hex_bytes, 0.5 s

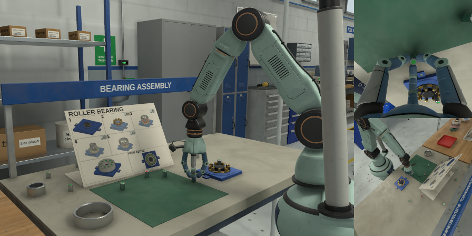R 67 416 1156, 0 100 -1, 12 1 99, 18, tips 0 -15 147, 15 9 147, -15 9 147. Base. Camera 1327, 0 17 99, 100 -1 0

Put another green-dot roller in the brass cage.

7F280B743800800800FF58008597D578E7C27CB8677C77CB800800800
